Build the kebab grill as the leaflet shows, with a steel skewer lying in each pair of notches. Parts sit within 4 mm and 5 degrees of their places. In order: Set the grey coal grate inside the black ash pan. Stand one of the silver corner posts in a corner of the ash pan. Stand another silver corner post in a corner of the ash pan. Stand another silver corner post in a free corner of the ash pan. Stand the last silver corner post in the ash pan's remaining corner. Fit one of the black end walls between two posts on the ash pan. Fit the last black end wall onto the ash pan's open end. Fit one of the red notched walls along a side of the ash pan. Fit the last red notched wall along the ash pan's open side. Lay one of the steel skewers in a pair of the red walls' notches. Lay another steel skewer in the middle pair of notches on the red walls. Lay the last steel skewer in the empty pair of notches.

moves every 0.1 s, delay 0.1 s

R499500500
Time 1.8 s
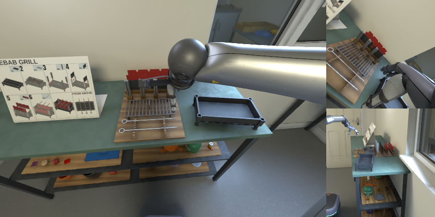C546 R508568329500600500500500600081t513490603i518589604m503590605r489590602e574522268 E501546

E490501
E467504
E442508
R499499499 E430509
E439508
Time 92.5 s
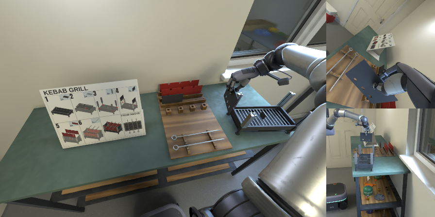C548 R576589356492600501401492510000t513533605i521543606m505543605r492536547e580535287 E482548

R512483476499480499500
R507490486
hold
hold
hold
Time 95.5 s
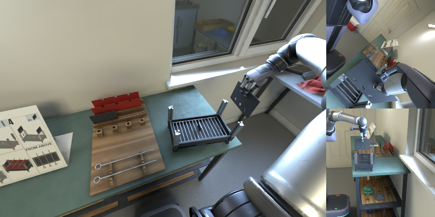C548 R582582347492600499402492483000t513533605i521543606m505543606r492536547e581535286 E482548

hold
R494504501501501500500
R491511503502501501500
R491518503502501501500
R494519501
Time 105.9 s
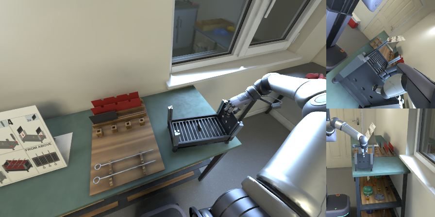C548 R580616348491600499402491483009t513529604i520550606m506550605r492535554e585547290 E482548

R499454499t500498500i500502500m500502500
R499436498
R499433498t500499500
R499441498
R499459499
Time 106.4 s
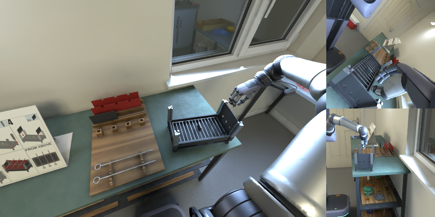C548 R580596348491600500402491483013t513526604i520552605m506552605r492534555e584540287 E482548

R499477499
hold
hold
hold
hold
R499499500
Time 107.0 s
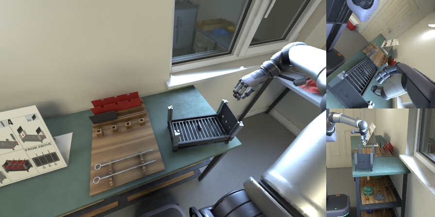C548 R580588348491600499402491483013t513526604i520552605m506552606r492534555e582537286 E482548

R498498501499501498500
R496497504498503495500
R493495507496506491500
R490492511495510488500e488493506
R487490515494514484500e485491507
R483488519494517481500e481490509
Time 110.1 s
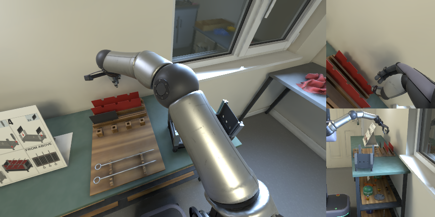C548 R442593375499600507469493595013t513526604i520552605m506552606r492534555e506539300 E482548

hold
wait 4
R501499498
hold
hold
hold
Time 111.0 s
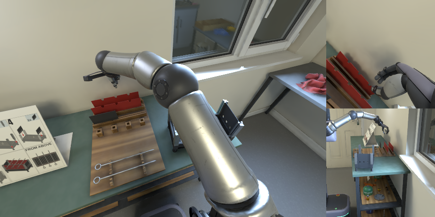C548 R442593374498600507469493595013t513526604i520552605m506552606r492534555e506539300 E482548

hold
B498505500
B493517501
B487531503
B482542504
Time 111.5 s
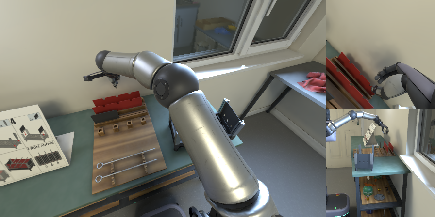C548 R441594374498600506469493595013t513526604i520552605m506552606r492534555e506538300 E482548

B481546504
B483542503
B487531502
B493515501
hold
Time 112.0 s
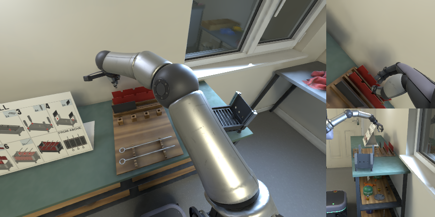C548 R442593375499600507469493595013t513526604i520552605m506552606r492534555e509539302 E482548

hold
hold
hold
hold
hold
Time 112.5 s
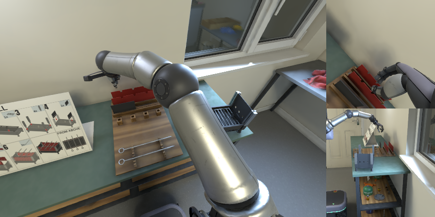C548 R442594374498600507469493595013t513526604i520552605m506552606r492534555e506539300 E482548

hold
R501507500
R501517500
R502533500
R503545501
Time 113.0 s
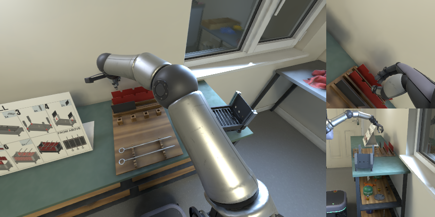C548 R442597374498600507469493595013t513526604i520552605m506552606r492534555e506539300 E482548

R503552502
R502552501
R501543501
R501532499
R501519499
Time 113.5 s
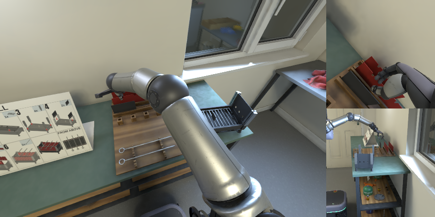C548 R443617375498600507469493595013t513526604i520552605m506552606r492534555e503546302 E482548

hold
R500502499
hold
hold
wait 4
R500505498
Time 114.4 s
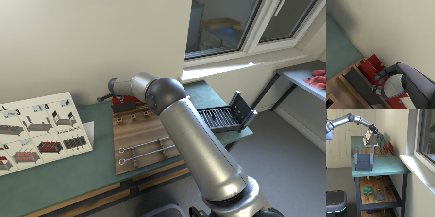C548 R443620375498600507469493595013t513526604i520552605m506552606r492534555e502548303 E482548

R500512498501501500500
R500520498
R499524498t500504500i500496500m500495500
R500524499i500495500m500494500e497514502
R500521499t500504500i500495500m500494500
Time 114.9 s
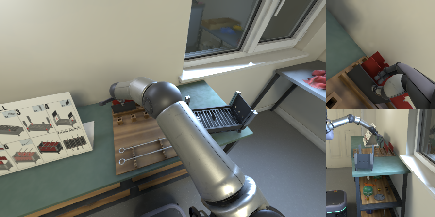C548 R443627375498600508469492595010t513528604i520550606m506550606r492534555e500551302 E482548

R500514499t500504500i500494500m500494500
Rt500504500i500494500m500495500
Rt500504500
Rt500501500i500498499m499498499
Rt501506497i499497498m499496497r500500499
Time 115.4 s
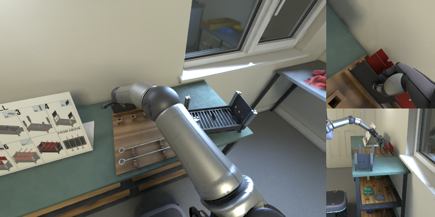C548 R443631375498600508470492595000t513532605i520544606m506544606r492534555e499554303 E482548

Rt501511495i499495497m499494496r500500497
Rt502513495i499497498
Ri499498498m500496498
Ri499498498r500500498
Ri499497498r500500498
R500496499
R500489499t501512496i500497498r500500498
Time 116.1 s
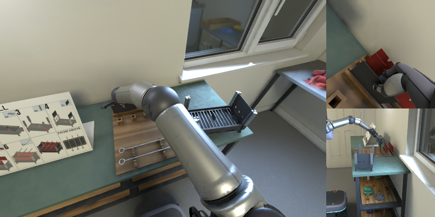C548 R443631375498600508470492595000t512532604i519541605m506542605r492534551e499554303 E482548

R500481499500499501500
R500472498
R501461498t501513495i499498498r500501498
R502449498500499500500
R512441496500495500500
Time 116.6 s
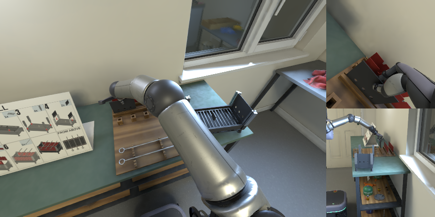C548 R443622375497600508469492595000t512532604i520541605m506542605r492535549e501549302 E482548

R528440492500487500500
R547447488500479500500t502512496r500501499e570455502
R562459483500473500500e591465506
R570469480500468500500e606483507
R574475479500466501500
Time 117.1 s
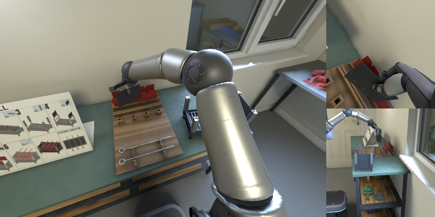C548 R459602372496600507448492585000t512532604i519541605m506543605r492536547e521533303 E482548

R575478479500465501500
R576479479500465500500
R577480479500464500500
R577480480500464500500
R577481480500464500500
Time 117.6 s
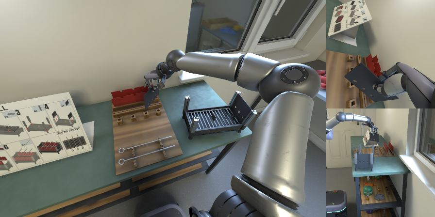C548 R489593364494600504414492551000t512532604i519541605m506543605r492536547e563539303 E482548

R577481480500465500500
R577481480500465500500
R576481480499465500500
R568483481499469500500
R554486485499475500500
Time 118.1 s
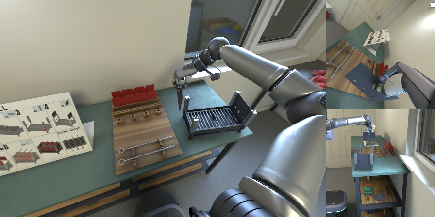C548 R520585357492600501400492504000t512532604i519541605m506543605r492536547e583551295 E482548

R537490489499482500500
hold
Rt502513495i500499499
R502499498
hold
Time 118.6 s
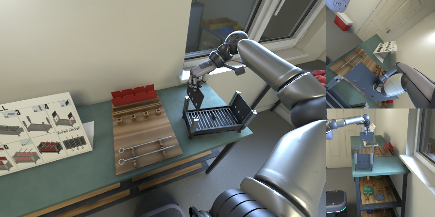C548 R533582354492600499402492484000t512532604i519541605m506543605r492536547e585553293 E482548

hold
R500503499501505498500
R500509499501510497500
R500517499501511497500
R500522499501509498500
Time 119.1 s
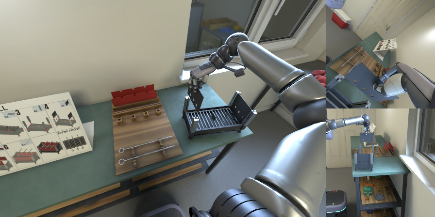C548 R533584354494600500401494490000t512532604i520541605m506543605r492536547e587554292 E482548

R500518499e507512496
hold
hold
hold
hold
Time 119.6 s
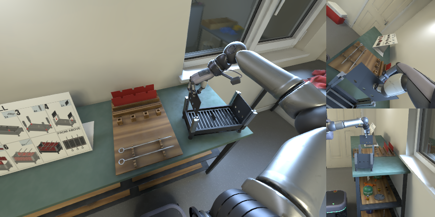C548 R533590354495600501400495496000t512532604i520541605m506543605r492536547e589557291 E482548

hold
R499499499
hold
hold
hold
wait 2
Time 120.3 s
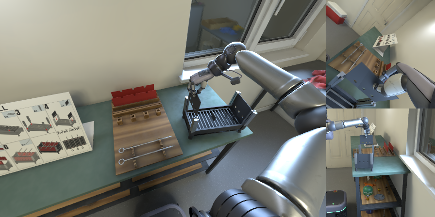C548 R533590354495600501400495496000t512532604i520541605m506543605r492536547e589557291 E482548

R498498500
Rt503513495i499499499
hold
R499499499
hold
hold
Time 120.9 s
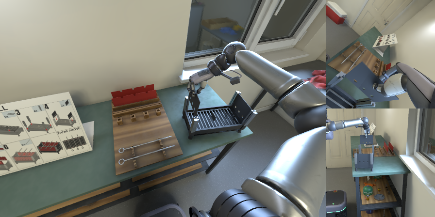C548 R533590354495600501400495496000t512532604i519542605m506543605r492536547e589557291 E482548

hold
R499500498500498500500
R499501498499497500500
R499503498
R499505499
R500506499
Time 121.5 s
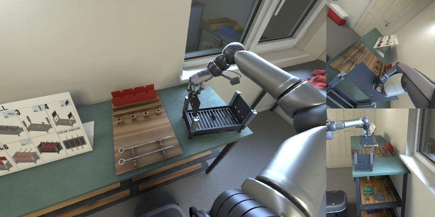C548 R533591354495600500400495494000t512532604i519542605m506543605r492536547e589557291 E482548

R500506499
R499506499
R499507499
R499507499
R499505499
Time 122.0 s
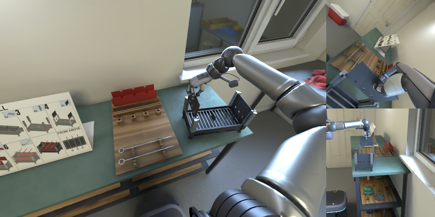C548 R533594354495600500400495494000t512532604i519542605m506543605r492536547e589558291 E482548

hold
hold
hold
R499508499
R499519499500499500500
R499531499
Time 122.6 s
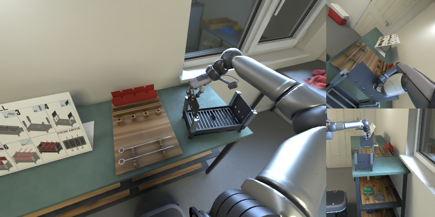C548 R533596354495600500400495494000t512532604i519542605m506543605r492536547e589558291 E482548

R499538499
R500540499
R500538499
R499529499
R499520499
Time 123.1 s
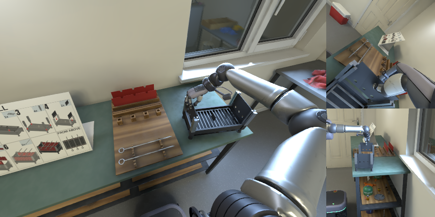C548 R533611354495600499400495493000t513532604i519542605m506543605r492536547e589562292 E482548

R499510499
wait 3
R499500499
hold
hold
Rt501507498i500499500m499497499
